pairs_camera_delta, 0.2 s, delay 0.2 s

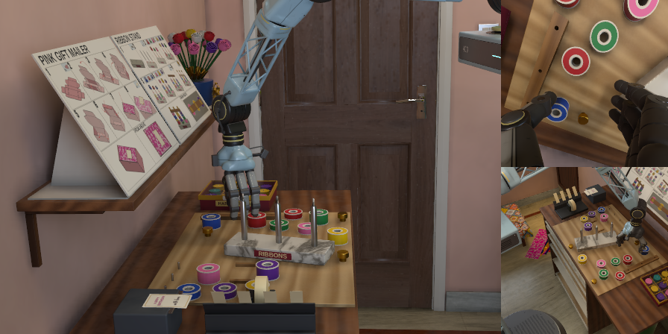R -38 107 1966, 5 97 22, 33 19 -93, 100, tips 0 -63 176, 30 61 178, 0 60 178, -30 60 178. Camera 680, -4 -97 -25

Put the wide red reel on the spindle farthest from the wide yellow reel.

position x=+4 y=+0 z=+3 rotation rx=+0.2 ry=+5.1 rz=+1.3 grip=+1 thumb thumb_x=+0 thumb_y=-1 thumb_z=-1 index index_x=+0 index_y=+0 index_z=+0 middle middle_x=+0 middle_y=+0 middle_z=+0 ring ring_x=+0 ring_y=+1 ring_z=+0
